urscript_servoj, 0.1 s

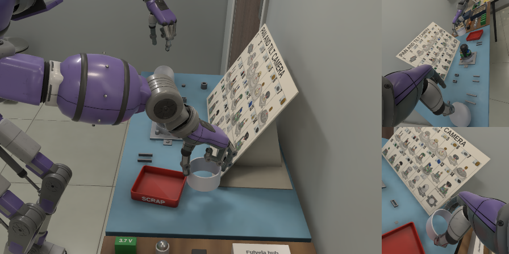R joints 130 44 -113 74 104 -38 -5, 666 -223 94, 1 0 -100, 86 51 1, 66, tips 15 6 124, 24 86 126, 6 86 125, -10 43 56. L joints 143 89 -109 124 92 -54 0, 443 289 152, 0 0 -100, -81 58 0, 30, tips 15 -15 125, 15 -78 126, 6 -43 74, -10 -40 66. Torso joints 353. Base. Camera 721 -887 633, -11 83 -55, 98 17 6
servoj([2.2604, 0.7766, -1.9647, 1.2922, 1.8109, -0.6607, -0.0954]) # right
rq_move(80) # right
set_thumb([0.015, 0.006, 0.124]) # right
set_index([0.024, 0.086, 0.126]) # right
set_middle([0.006, 0.086, 0.125]) # right
set_ring([-0.010, 0.043, 0.056]) # right
servoj([2.5005, 1.5504, -1.9100, 2.1649, 1.5978, -0.9499, -0.0064]) # left
rq_move(175) # left
set_thumb([0.015, -0.015, 0.125]) # left
set_index([0.015, -0.078, 0.126]) # left
set_middle([0.006, -0.043, 0.074]) # left
set_ring([-0.010, -0.040, 0.066]) # left
set_torso([0.353])
set_base([0.000, 0.000, 0.0000])

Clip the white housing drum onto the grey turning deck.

servoj([2.3464, 0.7776, -2.0117, 1.4730, 1.6827, -0.6624, 0.1331]) # right
rq_move(120) # right
set_thumb([0.017, 0.036, 0.121]) # right
set_index([0.023, 0.070, 0.125]) # right
set_middle([0.006, 0.071, 0.122]) # right
servoj([2.5017, 1.5504, -1.9089, 2.1650, 1.5977, -0.9514, -0.0057]) # left
rq_move(176) # left
set_thumb([0.014, -0.016, 0.125]) # left
set_ring([-0.010, -0.040, 0.065]) # left
set_base([0.000, 0.000, 0.0001])
